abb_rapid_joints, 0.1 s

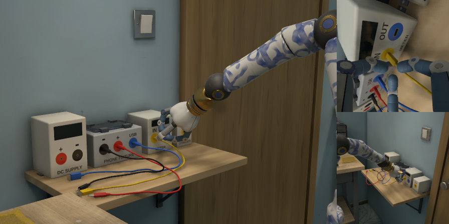R joints 46 28 53 109 -62 10 -121, 666 7 63, 74 14 -66, -68 19 -71, 17, tips 0 -17 133, 14 8 133, -15 8 133. Torso joints 382. Base. Camera -286 869 398, 72 -67 -20, -68 -73 0
MoveAbsJ [46.0,27.6,52.9,108.8,-61.7,9.9,-121.3], vmax, fine, tool0;
g_MoveTo 17.2;
Set_thumb [0.0,-16.9,132.7];
Set_index [14.1,8.0,132.9];
Set_middle [-14.6,8.3,132.7];
Set_torso [382.0];
Set_base [0.0,0.0,0.0];

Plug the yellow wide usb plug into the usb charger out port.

MoveAbsJ [53.2,26.5,61.6,109.8,-57.4,13.3,-125.8], vmax, fine, tool0;
g_MoveTo 19.1;
Set_thumb [0.0,-17.8,132.6];
Set_index [15.2,8.5,133.0];
Set_middle [-15.2,8.6,132.7];
Set_base [-0.2,0.0,0.0];
